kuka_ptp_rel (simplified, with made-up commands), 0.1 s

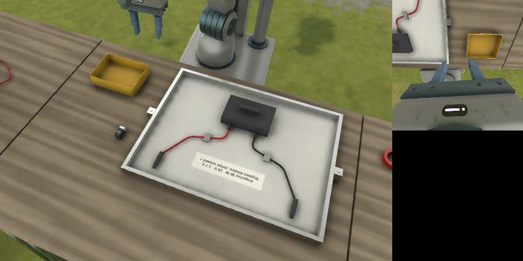R joints 15 -5 -4 101 0 85 -22, 392 -121 226, 0 0 -100, 4 -100 0, 52. Torso joints 370. Camera 1059 218 782, -56 -16 -81, -30 95 2

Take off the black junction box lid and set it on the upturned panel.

PTP_REL {A1 -1.13, A2 -0.45, A3 0.96, A4 1.26, A5 0.07, A6 -0.84, A7 -1.47}
